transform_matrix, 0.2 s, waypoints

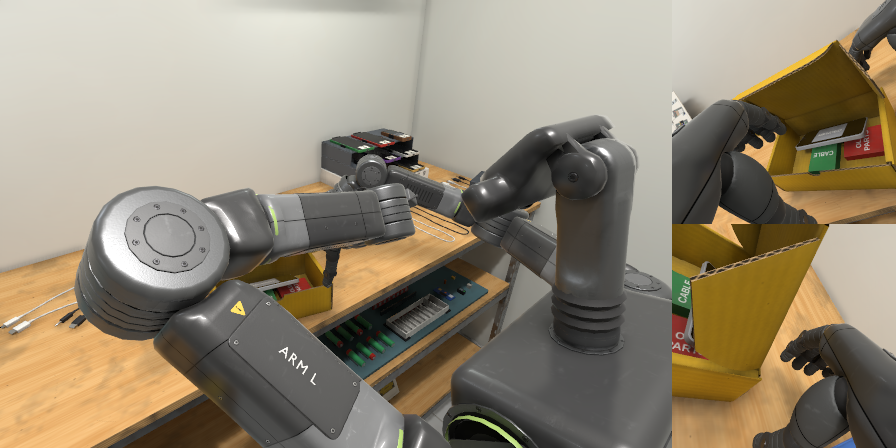R 672 -74 892, 11 14 -98, 62 76 17, 76, tips 15 1 124, 21 93 125, 4 93 125, -12 93 122, -28 94 108. L 487 69 992, 31 4 -95, -94 -15 -31, 87, tips 15 4 125, 21 -98 126, 4 -98 125, -13 -97 122, -28 -96 106. Base. Camera 7 422 1384, 67 -58 -47, -65 -76 3
right matrix: -0.776 0.621 0.109 0.672 0.631 0.764 0.136 -0.074 0.001 0.174 -0.985 0.892; gripper: 0.076; thumb: 0.015 0.001 0.124; index: 0.021 0.093 0.125; middle: 0.004 0.093 0.125; ring: -0.012 0.093 0.122; little: -0.028 0.094 0.108
left matrix: 0.154 -0.938 0.309 0.487 -0.988 -0.149 0.040 0.069 0.009 -0.312 -0.950 0.992; gripper: 0.087; thumb: 0.015 0.004 0.125; index: 0.021 -0.098 0.126; middle: 0.004 -0.098 0.125; ring: -0.013 -0.097 0.122; little: -0.028 -0.096 0.106
base: 0.000 0.000 0.000

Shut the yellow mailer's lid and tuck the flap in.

right matrix: -0.776 0.621 0.109 0.672 0.631 0.764 0.134 -0.074 0.000 0.173 -0.985 0.891
left matrix: 0.154 -0.940 0.306 0.483 -0.988 -0.148 0.041 0.081 0.006 -0.309 -0.951 0.992; gripper: 0.086; middle: 0.004 -0.097 0.125; ring: -0.013 -0.098 0.122; little: -0.027 -0.098 0.106
